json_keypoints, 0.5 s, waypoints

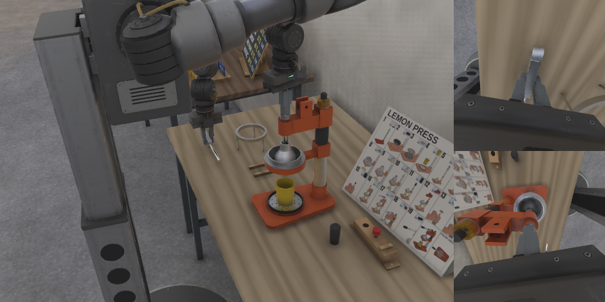R 404 15 348, 1 0 -100, -94 -34 -1, 0. L 243 417 46, 0 0 -100, 100 9 0, 15. Base. Camera 24 -1080 973, 16 82 -54, 97 -23 -6
{"right": {"points": [402.4, 15.3, 468.5, 412.9, 18.4, 348.5, 394.1, 11.7, 348.4]}, "left": {"points": [243.1, 417.4, 166.2, 260.8, 419.0, 46.2, 225.7, 415.9, 46.2]}, "base": [0.0, 0.0, 0.000]}

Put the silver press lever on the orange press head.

{"right": {"points": [403.7, 14.8, 473.7, 432.3, 24.5, 353.7, 375.8, 4.3, 353.6]}, "left": {"points": [245.1, 417.6, 167.6, 254.9, 418.5, 47.6, 235.0, 416.8, 47.6]}, "base": [-0.1, 0.0, 0.000]}
